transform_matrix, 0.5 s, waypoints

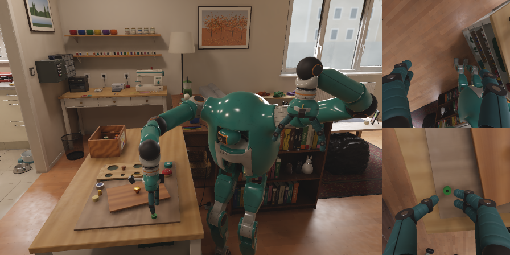R 646 -122 65, -1 -1 -100, -84 -54 2, 29, tips 0 -23 146, 12 22 147, -12 22 147. L 425 325 335, 0 0 -100, 0 -100 0, 126, tips 0 75 145, 12 -74 147, -12 -74 147. Base. Camera 1255 387 662, -82 -46 -34, -49 87 -1
right matrix: 0.537 -0.844 -0.013 0.646 -0.844 -0.537 -0.012 -0.122 0.003 0.018 -1.000 0.065; gripper: 0.029; thumb: 0.000 -0.023 0.146; index: 0.012 0.022 0.147; middle: -0.012 0.022 0.147
left matrix: 1.000 0.000 -0.001 0.425 0.000 -1.000 -0.002 0.325 -0.001 0.002 -1.000 0.335; gripper: 0.126; thumb: 0.000 0.075 0.145; index: 0.012 -0.074 0.147; middle: -0.012 -0.074 0.147
base: 0.000 0.000 0.000

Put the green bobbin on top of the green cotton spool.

right matrix: 0.536 -0.844 -0.013 0.646 -0.844 -0.536 -0.012 -0.123 0.003 0.018 -1.000 0.023; thumb: 0.000 -0.024 0.146; index: 0.012 0.023 0.147
